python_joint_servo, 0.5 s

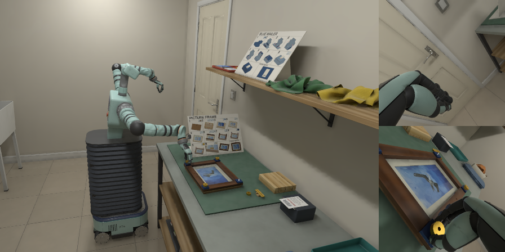R joints 8 91 -10 106 82 -102 133, 411 -570 896, 1 1 -100, 22 -98 -1, 19, tips 11 24 104, 20 55 105, 5 55 104. L joints 35 140 -18 120 139 -53 35, 411 362 1155, 1 0 -100, -100 3 -1, 0, tips 12 -36 104, 20 -41 105, 6 -43 105. Torso joints 220. Base. Camera -50 -1943 1635, 30 90 -33, 95 -30 5
right.servo_j([0.139, 1.580, -0.173, 1.844, 1.432, -1.773, 2.321])
right.gripper.move(0.019)
right.move_thumb(0.011, 0.024, 0.104)
right.move_index(0.020, 0.055, 0.105)
right.move_middle(0.005, 0.055, 0.104)
left.servo_j([0.617, 2.450, -0.310, 2.099, 2.424, -0.916, 0.614])
left.gripper.move(0.000)
left.move_thumb(0.012, -0.036, 0.104)
left.move_index(0.020, -0.041, 0.105)
left.move_middle(0.006, -0.043, 0.105)
torso.move(0.220)
base.move(0.000, 0.000, 0.000)

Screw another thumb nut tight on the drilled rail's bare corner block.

right.servo_j([0.111, 1.581, -0.152, 1.847, 1.411, -1.738, 2.260])
right.gripper.move(0.021)
right.move_thumb(0.011, 0.023, 0.104)
right.move_index(0.020, 0.056, 0.105)
right.move_middle(0.005, 0.056, 0.104)
left.servo_j([0.617, 2.449, -0.312, 2.102, 2.421, -0.913, 0.614])
left.move_thumb(0.012, -0.039, 0.103)
left.move_index(0.019, -0.040, 0.105)
left.move_middle(0.006, -0.041, 0.104)
torso.move(0.221)
